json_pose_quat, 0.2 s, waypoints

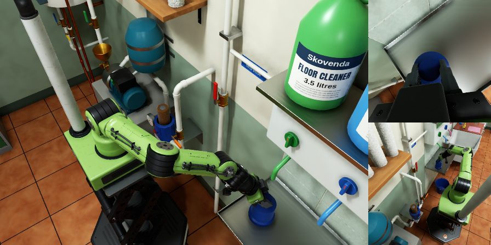R 375 -488 332, 50 -25 -83, -45 -89 0, 39. Camera -140 -805 1371, 35 57 -74, 83 -56 -5
{"arm": {"position": [0.375, -0.488, 0.332], "rotation": [0.069, 0.930, -0.223, 0.285], "gripper": 0.039}}

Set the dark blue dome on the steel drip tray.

{"arm": {"position": [0.376, -0.488, 0.331], "gripper": 0.076}}
